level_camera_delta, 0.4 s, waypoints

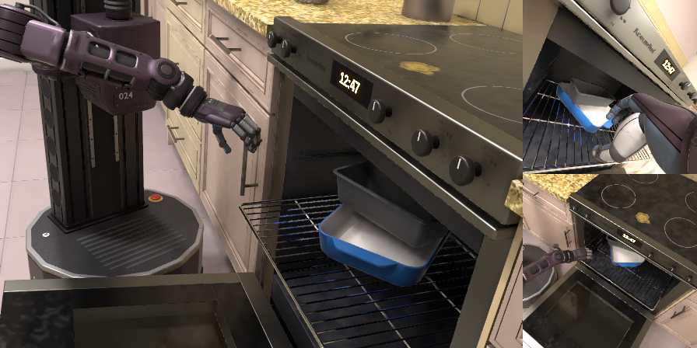R -7 430 994, 38 92 8, 91 -36 -21, 45, tips 13 11 105, 18 68 105, 3 68 105, -10 69 102, -23 70 92. Camera 638, 4 44 90, 100 -8 0

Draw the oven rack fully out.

R532611418495472461500t500500499i500500500m500500500r500500500l500501499
